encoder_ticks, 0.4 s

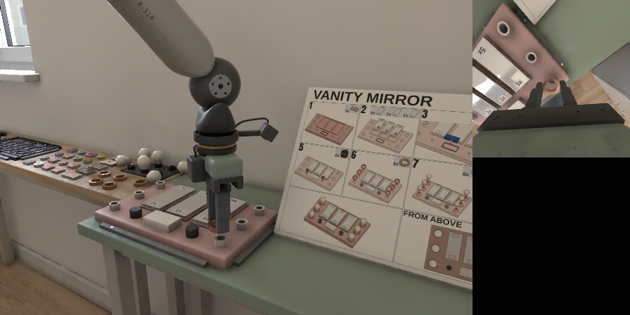R joints -23 34 -9 106 8 41 -5, 526 134 788, 0 0 -100, 23 -97 0, 34. Torso joints 419. Base. Camera 490 -390 1061, 12 95 -30, 99 -13 -1
1791,2439,1942,3253,2142,2509,1992,34,419,0,0,2048

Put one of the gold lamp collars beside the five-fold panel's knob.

1788,2452,1931,3250,2154,2499,1976,0,418,0,0,2048
